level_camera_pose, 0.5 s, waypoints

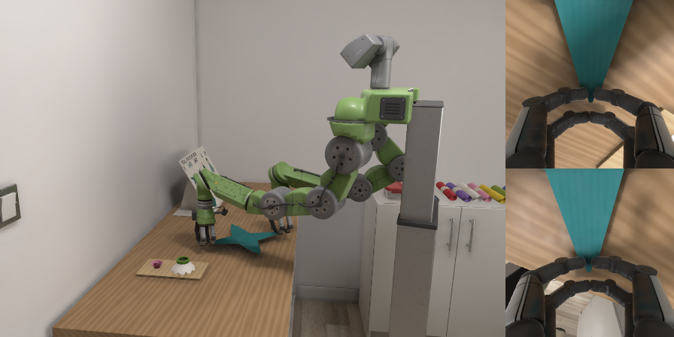R 116 635 1591, 3 100 2, -36 0 93, 6, tips 18 -12 131, 18 10 130, -18 6 130, -18 -6 130. L -181 636 1474, -3 100 -1, 36 0 -93, 6, tips 18 12 131, 18 -10 131, -18 -6 130, -18 6 130. Base. Camera 657, 0 22 97, 100 0 0
R529659648503600502464500593006t500500500i500500500m500500500r500500500 L455659619497600499536500407006t500500500i500500500m500500500r500500500 B500500500

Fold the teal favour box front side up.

R521646645502600501463500593000t500505497i500494498m500496498r500504498 L462646621498600500536500407000t500497498i500506497m500503498r500496498
